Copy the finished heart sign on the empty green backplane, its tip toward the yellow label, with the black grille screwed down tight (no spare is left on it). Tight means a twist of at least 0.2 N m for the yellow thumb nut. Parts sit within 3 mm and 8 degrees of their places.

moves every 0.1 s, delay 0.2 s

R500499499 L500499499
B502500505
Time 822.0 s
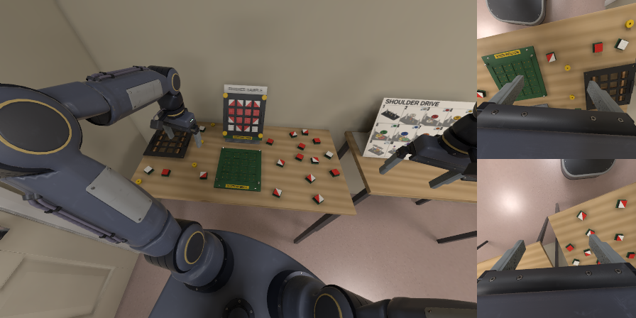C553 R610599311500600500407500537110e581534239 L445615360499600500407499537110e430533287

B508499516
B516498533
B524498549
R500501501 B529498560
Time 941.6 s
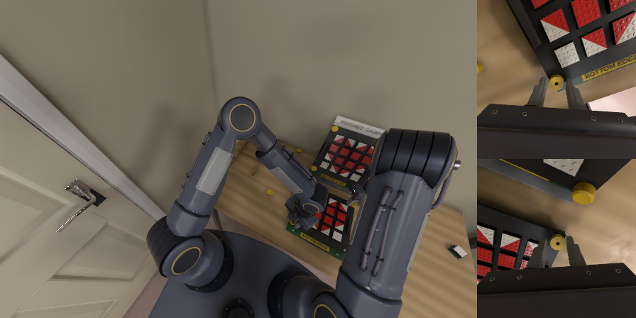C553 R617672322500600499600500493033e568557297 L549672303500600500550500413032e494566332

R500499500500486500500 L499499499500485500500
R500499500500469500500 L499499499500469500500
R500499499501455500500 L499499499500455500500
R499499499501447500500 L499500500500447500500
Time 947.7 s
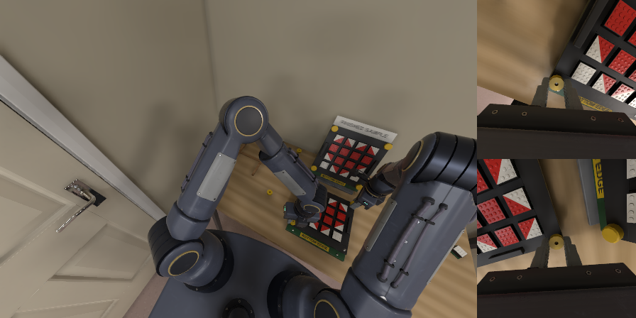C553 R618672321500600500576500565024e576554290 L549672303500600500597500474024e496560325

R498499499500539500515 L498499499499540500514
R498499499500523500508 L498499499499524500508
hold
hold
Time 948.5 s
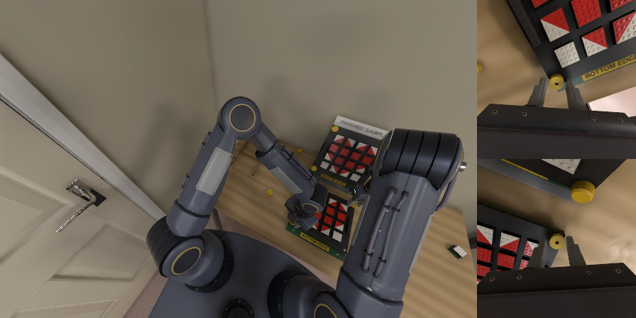C553 R618672321500600500600500492032e570556296 L549672303500600500549500413032e494566332

hold
hold
R499499499500486500500 L499499499500485500500
R499499499500469500500 L499499499501469500500
R499499499500455500500 L499499499501455500500e504491490
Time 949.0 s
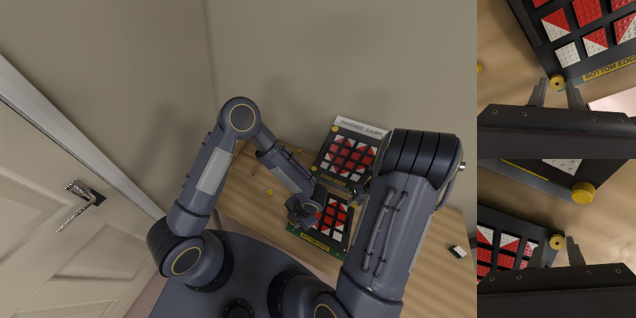C553 R618672322500600500600500494032e570556296 L549672303500600499551500414032e494566332

R499499499500447500500 L499500499500447500500
R499499500500443500500 L499500500500442500500
R499499499500443500500 L499499500500443501500
R500499499500442500500 L499499499500442501500
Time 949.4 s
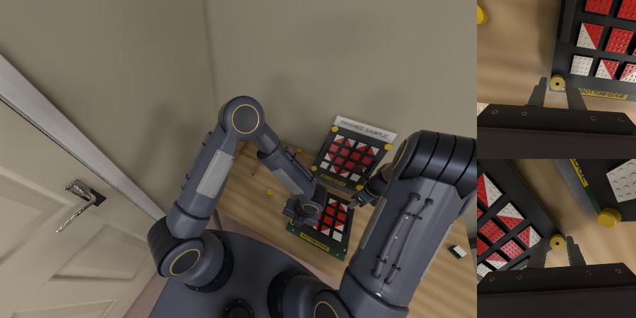C553 R618672321500600500582500557032e575554292 L549672303500600500593500464032e495562328

R499499499500442500500 L499499500500442500500
R499499500500441501500 L499499499500441500500
R499499500500442501500 L499499499500442500500
R499499500500443500500 L500499500500443500500
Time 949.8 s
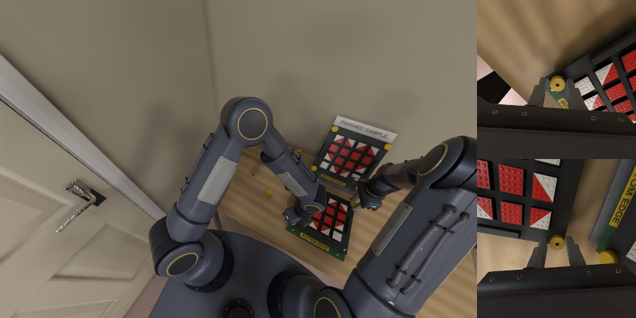C553 R617672321500600500514500599032e582553286 L549672304500600500590500544032e498557321

R499499499500443500500 L499500500500443501500
R499499499500443500500 L499500500500443501500
R499499499500442500500 L499499499500442500500
R499499499500443500500 L499499499501443500500
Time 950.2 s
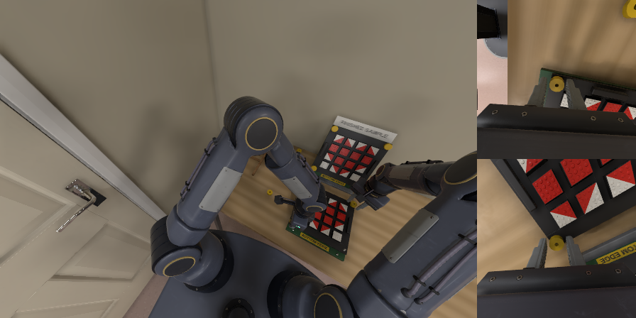C553 R618672321500600500436500577032e589553280 L549672304500600500528501596032e501552312

R498499500500442500500 L499499499500442500500
R499499500500442500500 L499499500500442500500
R499499500500442500500 L499499500500442500500
R499499499500443500500 L498500499500443501500
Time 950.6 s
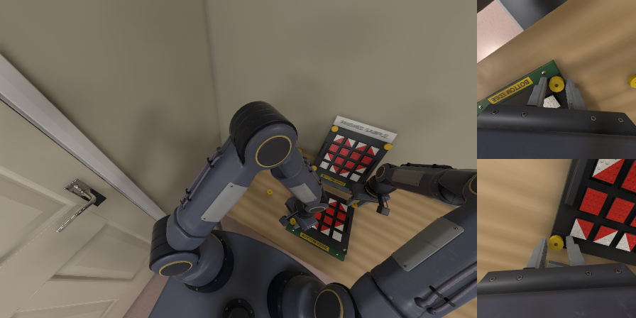C553 R617672322500600500400500505032e596554275 L549672304500600500448500586032e504549302

R499499499500442500500 L499500499500442500500
R499499500500442500500 L499499500500443500500
R499499500500442500500 L499499500500442500500
R499499500500442500500 L499500500500442500500
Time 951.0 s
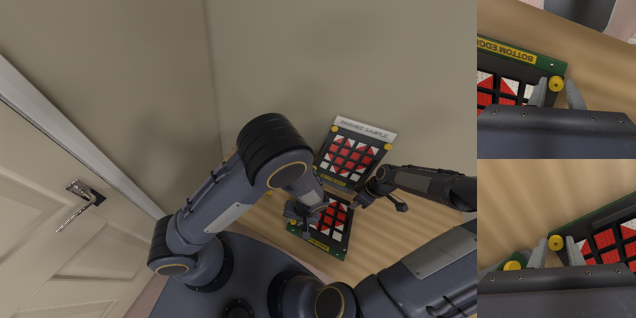C553 R618672322500600500428500431032e602556271 L549672304500600500402500521032e507548293

R498499499500443500500 L499500499500443500500
R498499499500442500500 L498500499500443500500
R499499500500443500500 L499499499500443500500
R499499500500451500500 L499499500500451500500
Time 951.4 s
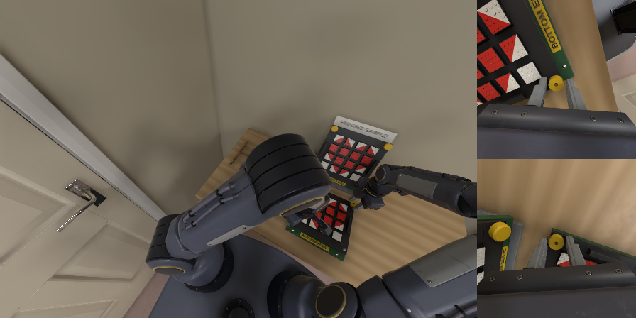C553 R617672322500600500503500400032e607558267 L549672304500600500419500441032e510549283

R499500500500460500488 L499499500500461500488
R498500499500476500500 L499500500500477500500
R499499499
hold
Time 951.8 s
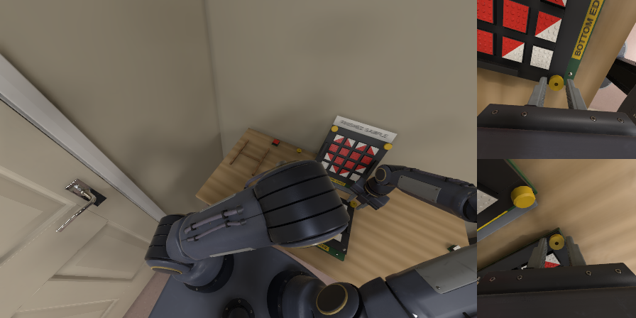C553 R618672322500600500563500422032e611561264 L549672304500600500471500404032e513550274

hold
L498499499500500500500
R499499500500503500500 L498499499500502500500
R499499500500515500500 L498499499500515500500
R499499500500530500500 L498499499500530500500
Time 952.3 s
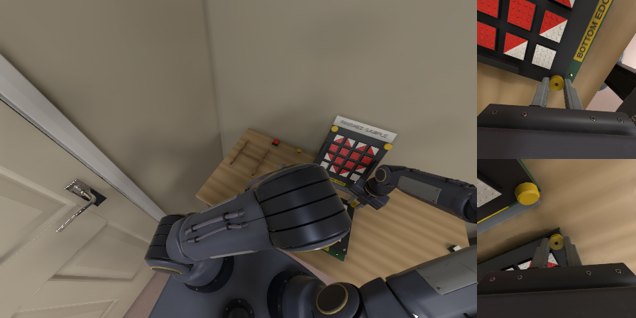C553 R617672322500600500565500424024e611562263 L549672304500600500474500403024e513551273

R499499500500544499500 L498499499500544500500
R499499499500553499500 L498499499500553500500
R499499499500557499500 L498499499500558500500
R499499499500557500500 L498499499500559500500
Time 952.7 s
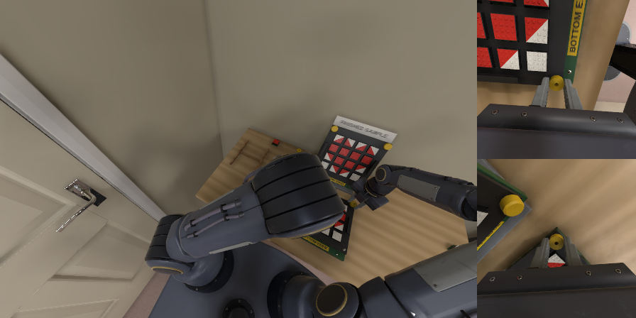C553 R617672322500600500532500405024e609560265 L549672304500600500441500419024e512550277

R499499499500558500500 L498499499500560500500
R499499498500557499500 L498499499500558500500
R499499498500559499500 L498499499499560500500
R499498498500557499500 L498499499499558500500
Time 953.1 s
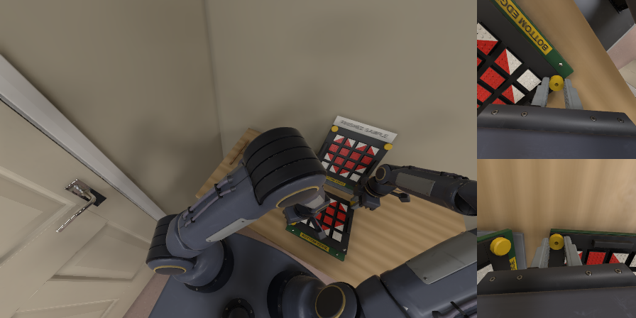C553 R617672322499600500454500411024e604557269 L549672304500600501401500488024e509548286

R499498498499558500500 L498499499500559500500
R499498498499557500500 L497499499500558500500
R498498497499559500500 L497499499500559500500
R498498497500558500500 L497499499499557500500
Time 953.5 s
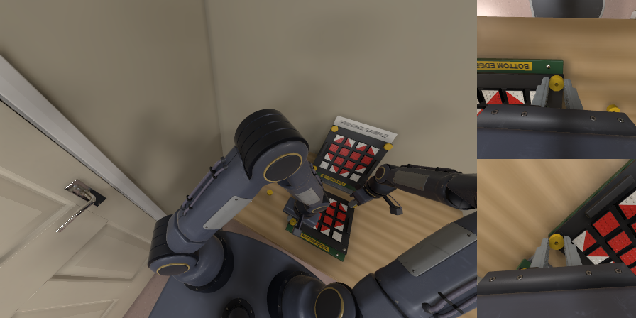C553 R618672322500600501403500474024e599555273 L549672304500600500424500565024e506548296

R498498498500557500500 L497499499499558500500
R498498498499558500500 L497499499500559500500
R498498498499557500500 L497499499500557500500
R498498498499559500500 L497499499500559500500
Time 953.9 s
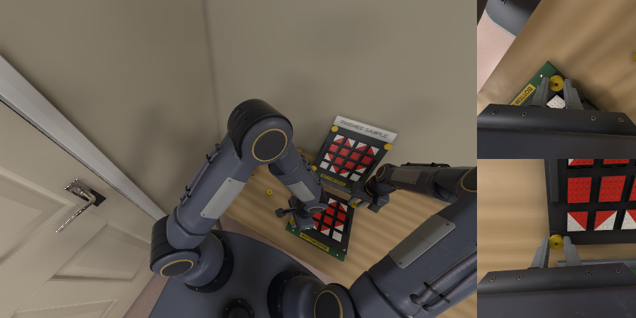C553 R618672322500600501416499555024e593553277 L549672303500600500498500600024e502550306

R498498498499558500500 L497499499500559500500
R498498498499558500500 L497499499500559500500
R498498498499558499500 L497499499500559500500
R498498498499558499500 L497499499500559500500
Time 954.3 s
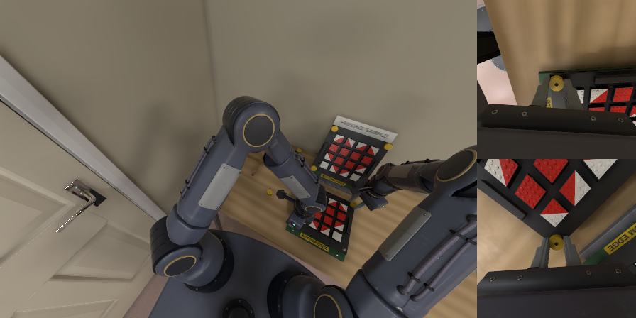C553 R617672321500600500483499598024e586553282 L549672303501600500571500570024e499554316

R498498498500558500500 L497499499500559500500
R498498498500558500500 L497499499500558500500
R498498498500558500500 L497499499500558500500
R498498498499557500500 L497499499500557500500
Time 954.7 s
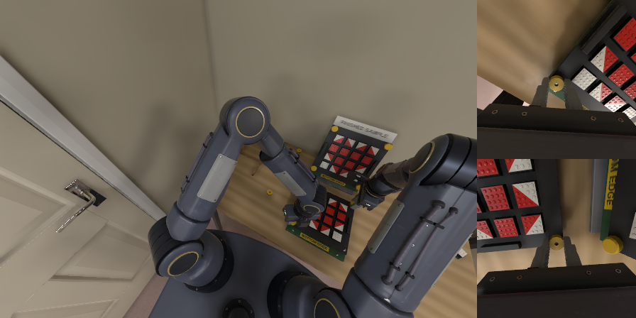C553 R618672321500600500561500579024e579553288 L549672303500600500600500494024e496559324

R498498498499549500500 L497499499500550500500
R498498498499540500515 L497499499500540500515
R498498498499523499508 L497499499500524500508
hold
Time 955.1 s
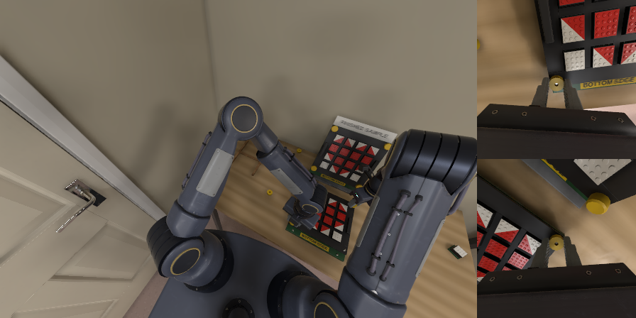C553 R618672321500600500599500513024e572556294 L549672303500600500567500426024e494565330

R498498499500501500500
hold
L500499500
hold
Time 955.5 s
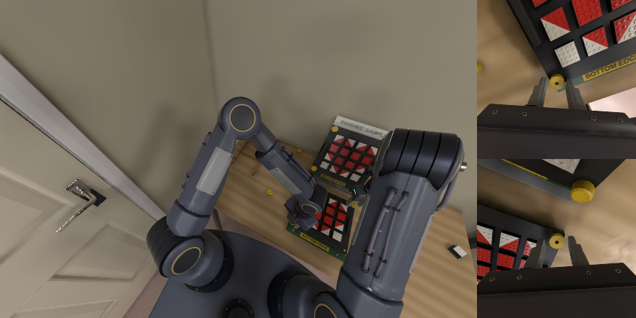C553 R618672321500600500600500492039e570556296 L549672303500600500550500413032e494566332

hold
hold
R499499499500485500500 L499500499500485500500
R499499499500469500500 L499500499500469500500
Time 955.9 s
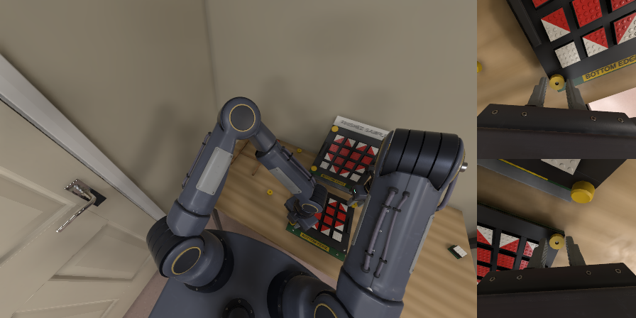C553 R618672321500600500600500492032e570556296 L549672303500600500550500413032e494566332

R499499499500454500500 L499499499500455501500
R499499499500447500500 L499499499500447501500
R499499500500444500500 L499499500500443500500
R499499500500443500500 L500499500500442500500
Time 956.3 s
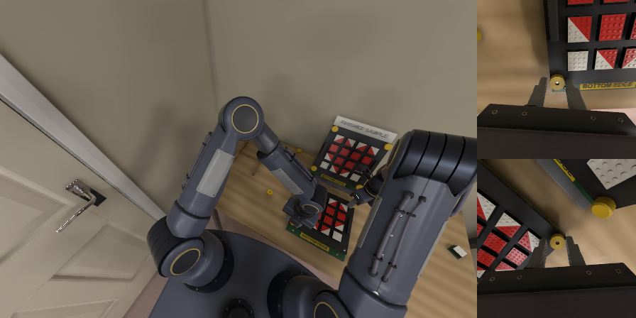C553 R618672321500600500592500539032e573555293 L549672303499600500584500446032e495563329

R499499500500442500500 L499499500500443500500e505490485
R500499499500442500500 L499499500500442500500
R499499499500442500500 L499499499500442500500
R499499499500443501500 L499499499500443501500
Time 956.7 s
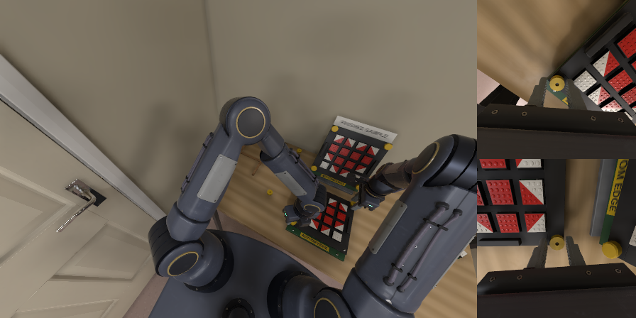C553 R618672321500600500533500594032e581553287 L549672304500600500597500525032e497558323

R499499500499442500500 L499499499500442501500
R499499500500443500500 L499500500500443501500
R498499500500442500500 L499500500501442500500
R499499499500442500500 L499499500501442500500
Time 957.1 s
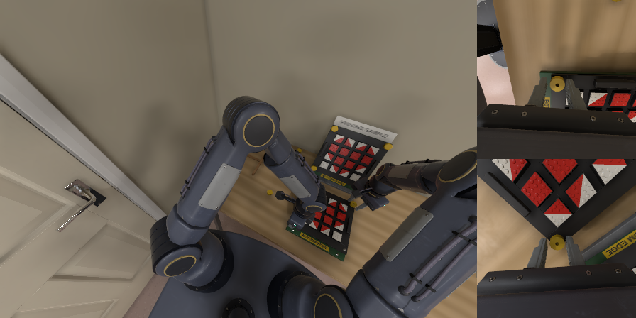C553 R618672322500600500454500589032e588553282 L549672303500600499548501588032e500553315

R499499499500442500500 L499499499500442500500
R499499499500443500500 L499499499500442500500
R499499500500442500500 L499500500500442500500
R499499500500442500500 L499499499500442500500
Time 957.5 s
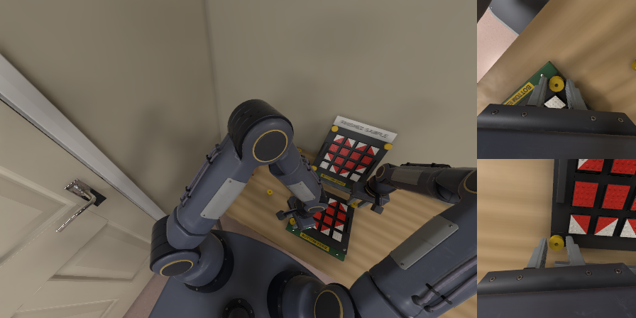C553 R618672321500600500404500527032e594553276 L549672304500600500468500595032e503550305

R499499500500442500500 L499499500500443500500
R498499499500442500500 L499499499500442501500
R499499499500442500500 L499500499500442500500
R499499499500442500500 L499500499500442500500
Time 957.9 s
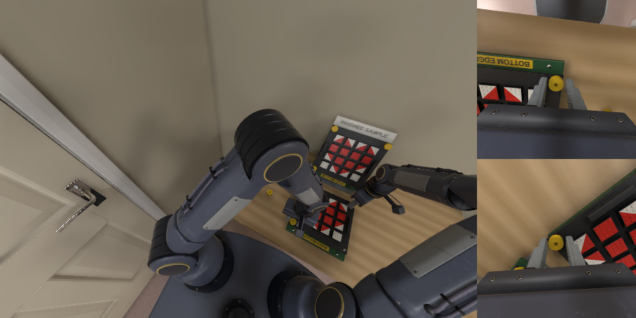C553 R618672322500600500415500447032e600555272 L549672304500600500409500541032e506548295

R499499500500443500500 L498500500500443500500
R498499500500442500500 L499499500500442500500
R499499500500442500500 L499499500500442500500
R499499500500444500500 L499499499500445500500
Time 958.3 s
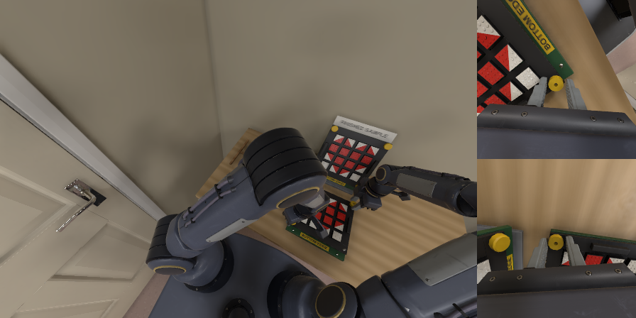C553 R618672322500600500482500402032e606558267 L549672304500600500409500459032e509548285

R499499499500451500500 L499499500500452500500
R498499499500460500489 L499500500500461500488
R498500499500477500500 L499500500500477500500
hold
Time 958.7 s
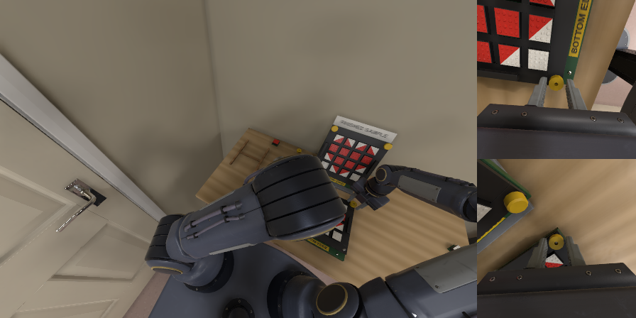C553 R618672322500600500554500416032e610561264 L549672304500600500461500408032e513550275

R499499500
hold
hold
R499499500500502500500 L499499499500503500500
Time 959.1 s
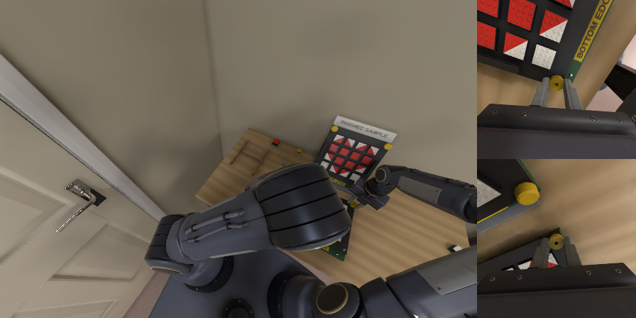C553 R617672322500600500565500424024e611562263 L549672304500600500474500404024e513551273

R499499500500515500497 L499499499500515500500
R499499500500530500497 L498499499500530500500
R499499500500544499497 L498499499500544500500
R499499500500553499497 L498499499500553500500
R499498499500557499500 L498499499500557500500
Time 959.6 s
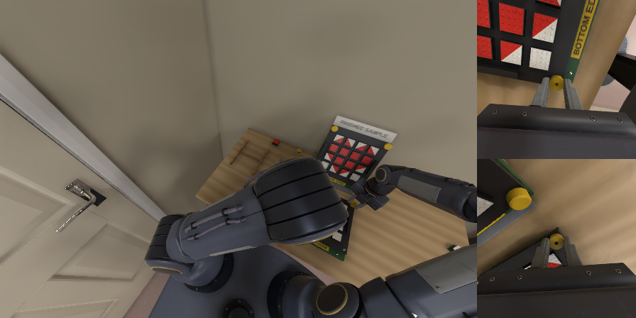C553 R617672322499600500548500412024e610561264 L549672304500600500454500411024e513550275

R499498499500558499500 L498499499500558500500
R499498499500559499500 L498499499499558500500
R499498498500559499500 L498499499499558500500
R499498498500557499500 L498499499499557500500
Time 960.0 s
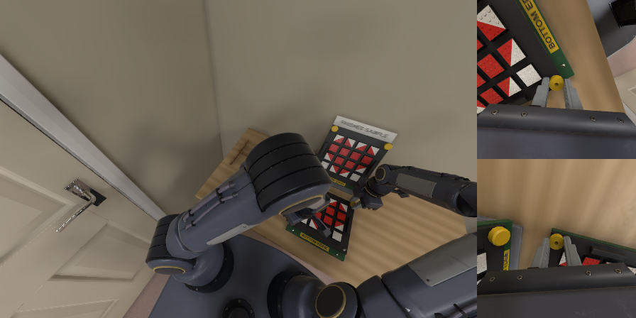C553 R617672322500600500473500404024e606558268 L549672304500600501405500469024e510548284

R499498498500558500500 L498499499500558500500
R499498498500558500500 L498499499500559499500
R499498497499558500500 L498499499500558499500
R498498497499558500500 L498499499500557500500
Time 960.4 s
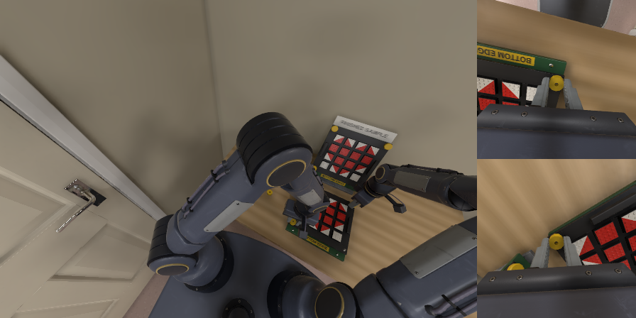C553 R617672322500600500410500456024e600555271 L549672304500600500413500549024e506548294

R498498497499557500497 L498499499500557500500
R498498497499558500497 L497499499500558500500
R498498497499557500497 L497499499499557500500
R497498497499558500497 L497499499500558501500
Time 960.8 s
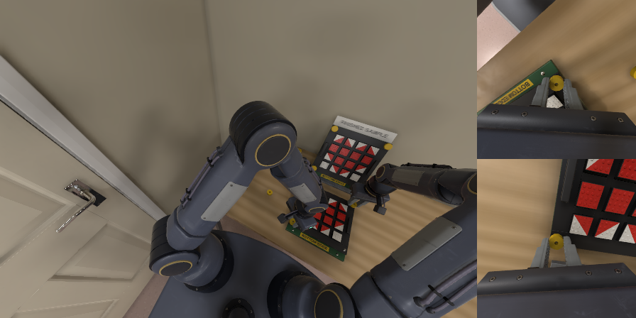C553 R618672322500600501407500536024e594554276 L549672303500600500478500597024e503550304

R497498497499557500497 L498499499500557501500
R497498498499558500497 L498499499500558500500
R497498498499558500500 L498499499499557500500
R497498498500558500500 L498499499499557500500
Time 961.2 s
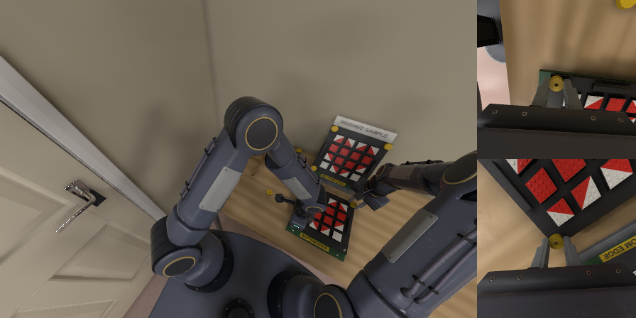C553 R618672322500600501463500593024e588553281 L549672303500600501557500582023e500553313

R497498498500559500500 L498499499499559500500
R497498499500558500500 L498499498500559500500
R497498499500558500500 L498499498500559499500
R497498499500558500500 L497498498499558500500
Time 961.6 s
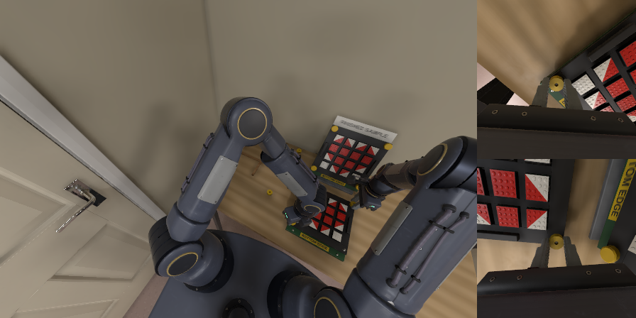C553 R618672321500600500543500590024e581553287 L549672304500600500599500515023e497558322

R497497499500557500497 L497498498499556500500
R497497499500551500500 L497498499499550500500
R498497500500539500515 L497498499499539500514
R498497500500524500508 L497498499499524500508
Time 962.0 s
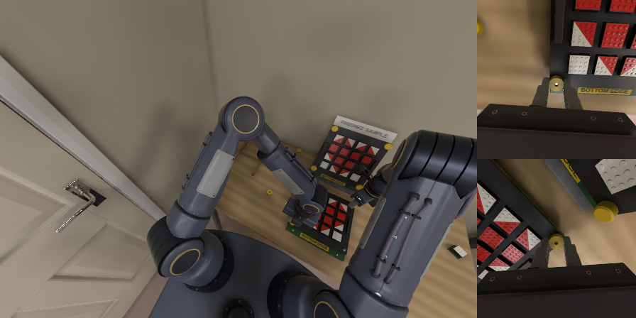C553 R617672321500600500596500529024e573555292 L549672303500600500578500437023e494564329

L497498499500509500500
hold
hold
hold
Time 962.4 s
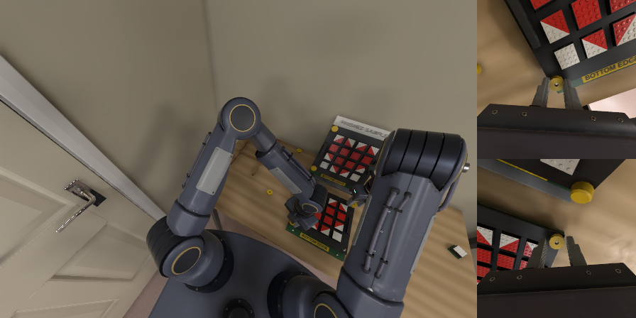C553 R617672321500600500600500492032e570556295 L549672304501600500549500413023e494566332

hold
L499500499
hold
hold
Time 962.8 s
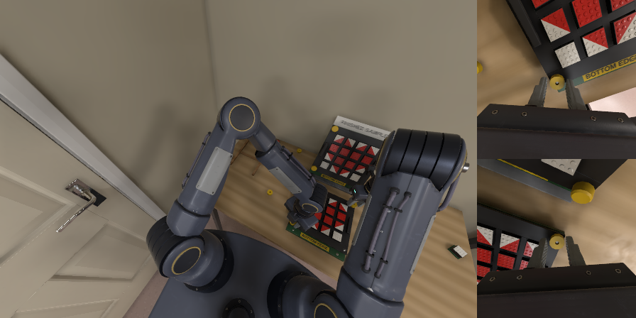C553 R618672322500600500600500492032e570556295 L549672304500600500549500413031e494566333

R499499499500485500500 L499500499500485500500
R499499499499469500500 L499500499500468500500e502496495
R500499499500454500500 L499499499500454500500
R499499500500446500500 L499499499500447501500
R499499499500442500500 L500499500500442501500
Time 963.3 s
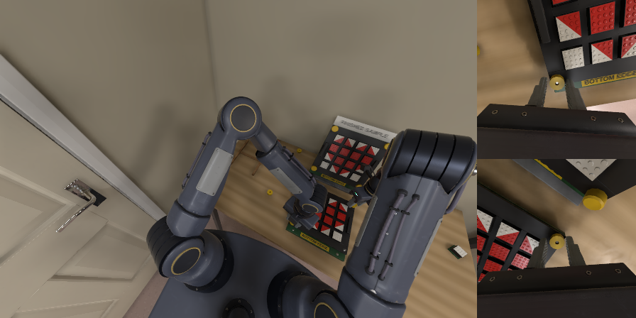C553 R618672321500600499598500520032e572555294 L549672303500600500572500431031e494565331

R499499499500442500500 L500499500500441500500
R499499499500442500500 L499499500500442500500
R499499500500442500500 L499499499500442500500
R499499500500442501500 L499499499501442501500
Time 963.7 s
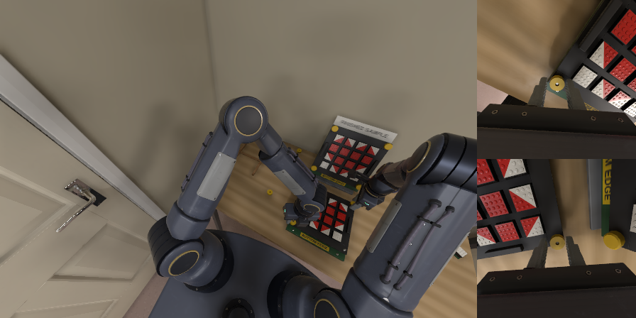C553 R618672321500600500552500586032e579553288 L549672304500600500600500505031e496560325

R499499500500442501500 L499499499501442501500
R499499499500441500500 L499499500500441500500
R499499499500442500500 L499500500500442500500
R499499499500443500500 L499500499500443500500
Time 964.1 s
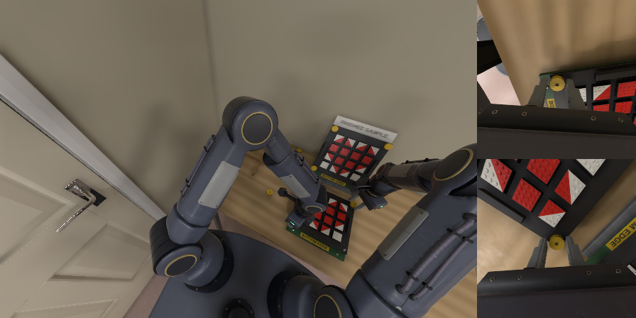C553 R618672322500600500471500596032e587553283 L549672304500600500563500578031e499555317

R499499500500441500500 L499499499500441500500
R498499499500443500500 L499499499500442500500
R498499500500442500500 L499499500500442500500
R499499500500442500500 L499499500500442501500
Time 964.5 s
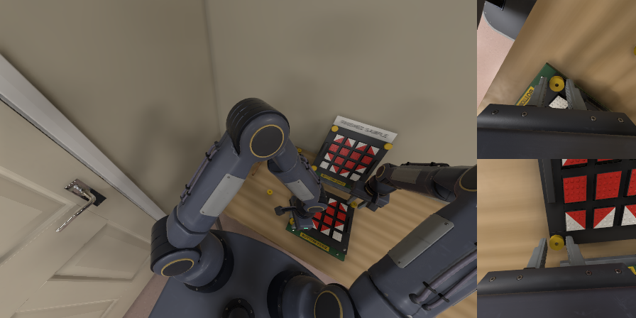C553 R618672322500600500410500543032e593553277 L549672304500600500485500599031e502551308

R500499500500441500500 L499499500500441501500
R499499499500442500500 L499500499500442500500
R499499499500441500500 L499500499501442500500
R498499500500442500500 L498499499500442500500
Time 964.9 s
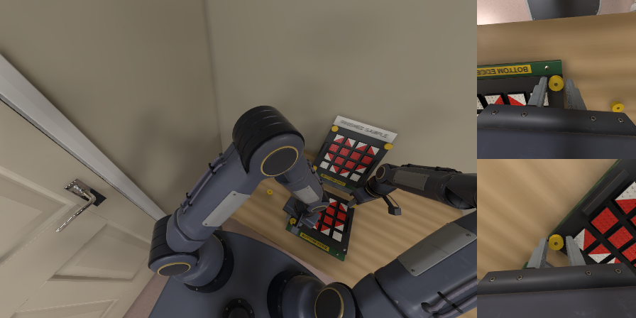C553 R618672322500600500407500462032e599555272 L549672304500600500416500555031e505549298

R499499500500443500500 L499499500500443500500
R499499500500449500500 L499500500500450500500
R499499499500460500487 L499500499500461500487
R499499499500477500500 L499499499500477500500
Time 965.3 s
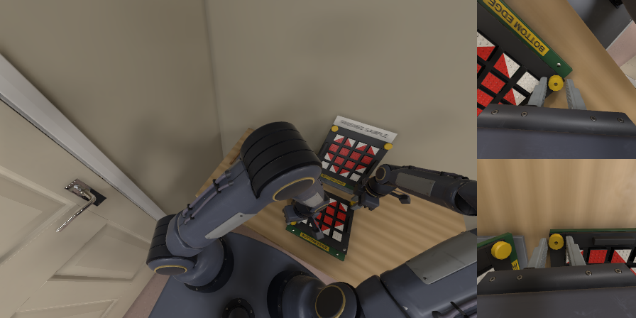C553 R618672322500600500465500406032e605557268 L549672304500600500403500476031e509548288

hold
hold
R498499499
L498499499500500500500
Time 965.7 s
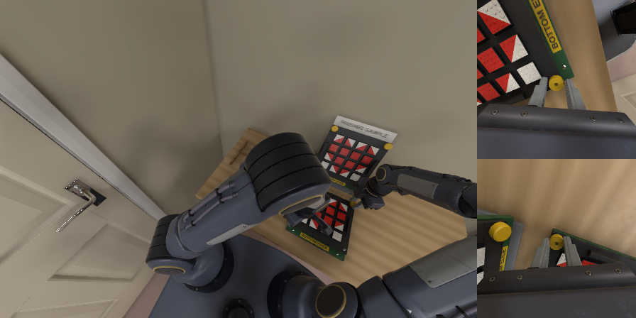C553 R618672322500600500493500400024e607559266 L549672304500600500413500450024e510548283

R498499499500503500495 L498499499500502500500
R498499499500514500500 L498499499500514500494
R498499499500528500500 L498499499500529500500
R498499499500542500500 L498499499500542500500
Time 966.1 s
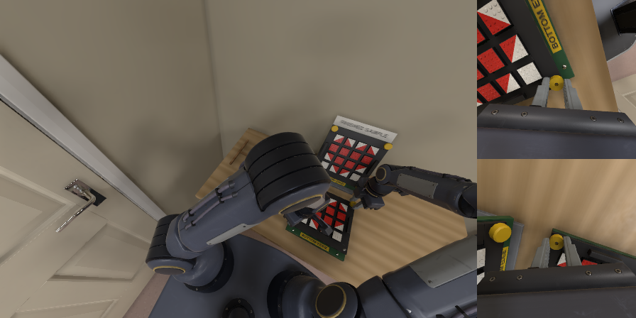C553 R618672322500600500489500401024e607559266 L549672304500600500412500453023e510548283

R498499499500551500500 L498499499500551500500
R498499499500555499500 L498499499500555500500
R498499499500556499500 L498499499500556500500
R498499499500555500500 L498499499499556500500
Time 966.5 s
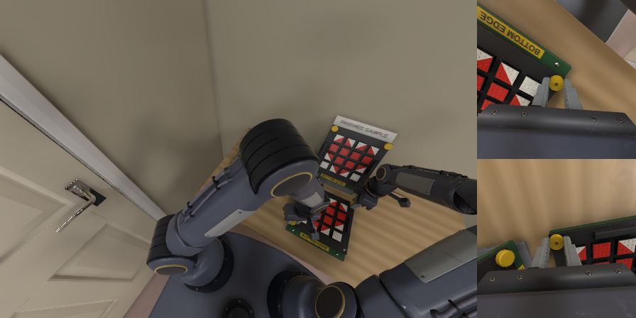C553 R618672322500600500433500425024e604557269 L549672304500600500401500512023e508548289

R498499499500556500500 L498499499499557500500
R498499499500556500500 L498499499499557500500
R498499499500556500500 L498499499500556500500
R498499498500556500500 L498499499500557500500
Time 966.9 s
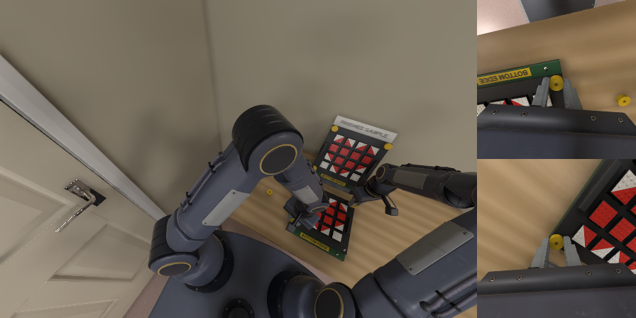C553 R618672322500600500400500494024e598554273 L549672304500600500439500579023e505549299

R498499498500556500500 L498499499499557500500
R498499498500556500500 L498499499499557500500
R498499498499556500500 L498499499499557500500
R498499498499555500500 L498499499499556500500
